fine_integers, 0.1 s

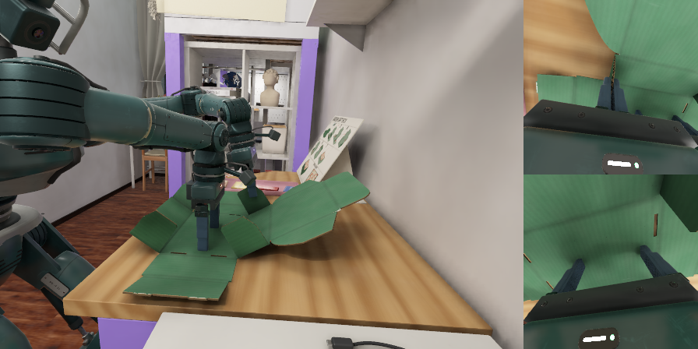R 465 -40 15, 0 0 -100, 0 -100 0, 100. L 547 106 69, 24 1 -97, -4 -100 -2, 3. Base. Camera 590 -614 285, -3 97 -23, 100 4 5
46493,-4044,1487,-31405,37,-17,9969,54740,10580,6943,-31064,600,-3841,264,0,0,0

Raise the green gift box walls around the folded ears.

46494,-4252,21,-31341,216,79,10003,51500,10452,5635,-31120,853,-4260,314,-12,-8,-1
